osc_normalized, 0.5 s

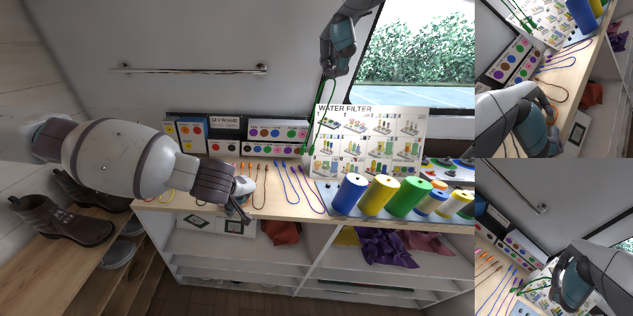R 705 -243 386, -3 -21 -98, 100 -9 -1, 0, tips 24 51 134, 28 67 135, 9 56 78. L 615 -3 0, 13 16 -98, -78 62 -1, 14, tips 24 -34 133, 26 -82 134, 8 -54 93. Base. Head 0 35. Camera 262 0 454, 81 0 -58, 0 -100 0

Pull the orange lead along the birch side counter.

[0.000, 0.000, 0.000, 0.000, 0.000, 0.000, 1.00, 0.000, 0.000, 0.000, 0.000, 0.000, 0.000, 0.000, 0.000, 0.000, 0.000, -0.005, -0.005, 0.000, 0.000, 0.000, 0.88, 0.001, -0.036, 0.000, 0.000, 0.021, -0.001, 0.000, 0.000, 0.000, 0.000, 0.000, 0.000, 0.000, 0.000]
